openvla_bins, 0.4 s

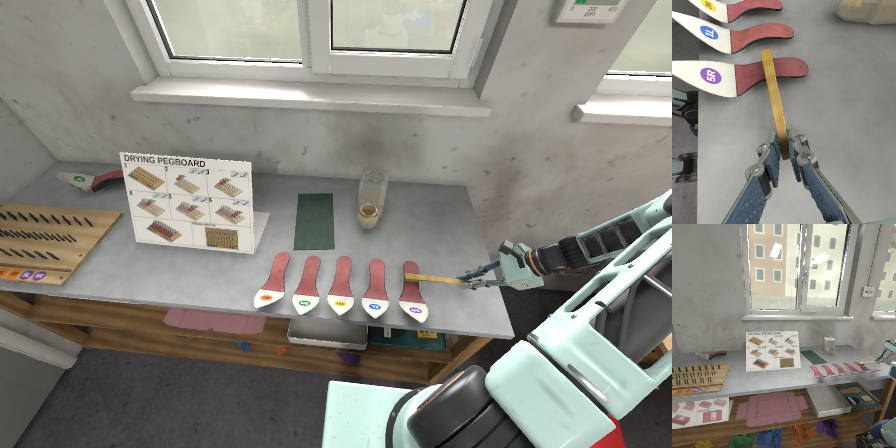R 377 167 798, -55 39 74, 12 -84 53, 13. Base. Head 6 49. Camera 758, 0 -66 -75

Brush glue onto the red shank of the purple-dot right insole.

125 143 120 148 131 126 17 128 128 128 128 128
